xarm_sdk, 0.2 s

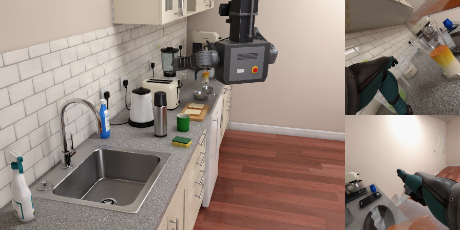R 722 -179 1185, 77 -18 -62, -3 -97 24, 0, tips 67 95 79, 21 46 62, 5 45 56, -12 43 49. L 746 45 1016, 52 12 -85, -86 3 -52, 96, tips 15 37 106, 21 -129 107, 4 -131 108, -12 -131 105. Base. Camera -2046 1153 1733, 89 -29 -35, -31 -95 0
right.set_servo_cartesian([721.5, -178.7, 1184.9, 158.8, -48.6, 14.3])
right.set_gripper_position(0)
right.move_thumb(66.5, 94.7, 79.2)
right.move_index(21.4, 46.0, 61.7)
right.move_middle(4.5, 44.7, 55.8)
right.move_ring(-12.4, 42.6, 49.0)
left.set_servo_cartesian([745.8, 45.0, 1015.5, -148.6, 6.7, -88.2])
left.set_gripper_position(850)
left.move_thumb(15.3, 36.6, 106.3)
left.move_index(21.0, -129.5, 107.1)
left.move_middle(3.7, -130.6, 108.1)
left.move_ring(-12.4, -130.6, 104.8)
base.move(0.0, 0.0, 0.0)

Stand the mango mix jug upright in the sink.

right.set_servo_cartesian([715.6, -182.7, 1186.8, 159.9, -53.2, 13.0])
right.move_thumb(64.5, 96.0, 80.2)
right.move_index(22.7, 48.0, 57.9)
right.move_middle(4.7, 47.1, 52.2)
right.move_ring(-12.4, 44.7, 46.5)
left.set_servo_cartesian([745.9, 44.8, 1015.6, -148.5, 6.8, -88.3])
left.set_gripper_position(845)
left.move_thumb(15.3, 36.8, 106.2)
left.move_index(21.1, -129.4, 106.8)
left.move_ring(-12.3, -130.6, 104.7)
base.move(0.2, -0.2, 0.0)
